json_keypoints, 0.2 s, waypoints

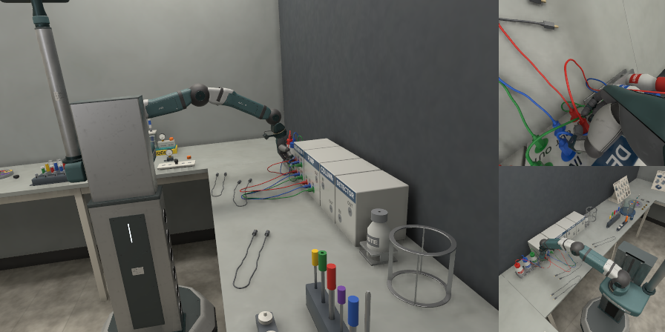R 113 -729 96, -55 -42 -72, 80 0 -61, 11, tips 17 28 107, 18 65 108, 6 43 76. Base. Camera -1425 -339 588, 95 -11 -30, -14 -99 -8
{"arm": {"points": [179.0, -678.8, 182.9, 100.7, -728.7, 105.3, 125.3, -728.6, 86.6], "thumb": [17.3, 28.5, 107.5], "index": [17.5, 65.2, 107.9], "middle": [6.2, 43.5, 75.8]}, "base": [0.0, 0.0, 0.000]}

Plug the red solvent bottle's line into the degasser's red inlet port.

{"arm": {"points": [179.9, -669.6, 181.7, 101.6, -722.1, 105.7, 127.4, -722.2, 86.1], "thumb": [17.5, 26.8, 106.7], "index": [17.3, 64.6, 107.9], "middle": [6.2, 44.3, 74.6]}}
